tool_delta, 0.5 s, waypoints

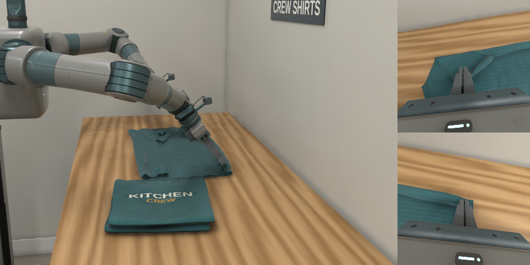R 81 518 1591, 59 80 10, 18 0 -98, 2. L -58 501 2054, 61 78 11, 18 0 -98, 2. Base. Camera 564, 0 26 97, 100 0 0

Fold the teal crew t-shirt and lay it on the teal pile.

R474499493500521500498 L437499463499508500498 B500500500
